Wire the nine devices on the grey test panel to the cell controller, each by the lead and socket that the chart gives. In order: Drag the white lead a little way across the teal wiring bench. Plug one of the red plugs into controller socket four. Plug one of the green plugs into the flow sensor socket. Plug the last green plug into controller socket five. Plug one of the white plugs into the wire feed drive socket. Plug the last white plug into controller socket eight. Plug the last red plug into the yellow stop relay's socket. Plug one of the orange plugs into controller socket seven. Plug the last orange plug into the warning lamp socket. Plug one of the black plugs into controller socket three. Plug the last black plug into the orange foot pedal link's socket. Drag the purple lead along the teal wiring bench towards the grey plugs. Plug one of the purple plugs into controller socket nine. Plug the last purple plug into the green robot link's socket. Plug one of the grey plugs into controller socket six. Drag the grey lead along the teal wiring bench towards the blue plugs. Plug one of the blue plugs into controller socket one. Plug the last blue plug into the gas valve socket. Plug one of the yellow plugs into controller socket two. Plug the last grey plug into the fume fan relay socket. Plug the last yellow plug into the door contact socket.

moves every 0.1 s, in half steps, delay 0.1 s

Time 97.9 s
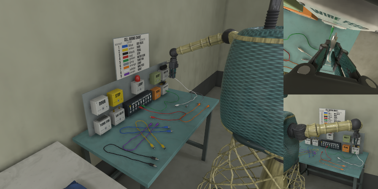C523 R571637681496600502560501580013e676542628

R494498500502498501500
hold
hold
R503498499500502500500
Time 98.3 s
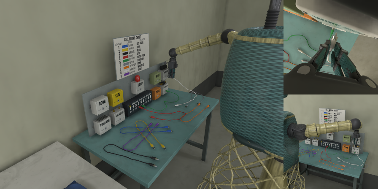C523 R570638681496600503559500581013e674542628

hold
hold
R496498501497500497500
R491496503496498494500
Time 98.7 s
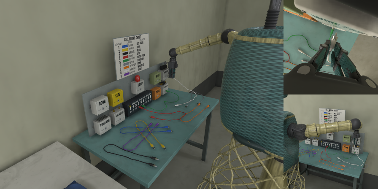C523 R570637682497600502560501580013e673542628

R485496506494498492500
R484496505496498492500
R487498506
R490498505
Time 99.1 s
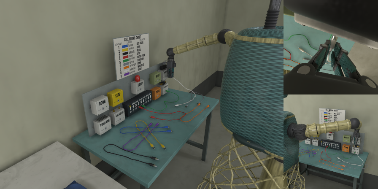C523 R567637683501600499558500581013e666542628

R491498508
R489498509502502501500
R488498511
R488498511
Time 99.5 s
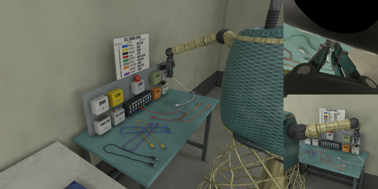C523 R566637684502600498558500581013e664542628

hold
R496498505
R503498499
R505498497
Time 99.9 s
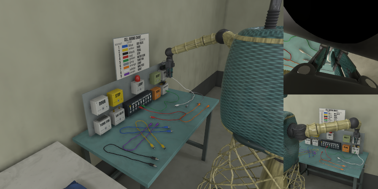C523 R565637684501600499559500581013e664542628

Re510508501
hold
hold
hold
